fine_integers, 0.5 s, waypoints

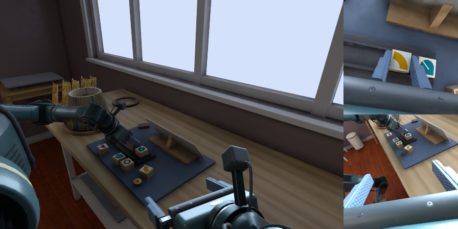R 332 -307 224, 27 88 -40, 95 -31 -2, 110. L 503 125 64, 66 -2 -75, -2 -100 0, 35. Base. Camera 128 -500 502, 62 67 -41, 74 -68 0
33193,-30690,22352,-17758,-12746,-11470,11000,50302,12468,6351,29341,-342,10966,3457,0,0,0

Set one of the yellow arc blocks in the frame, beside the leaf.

33192,-30686,22351,-17759,-12743,-11473,11000,50297,12443,5728,29336,-340,10960,0,-17,-5,-2
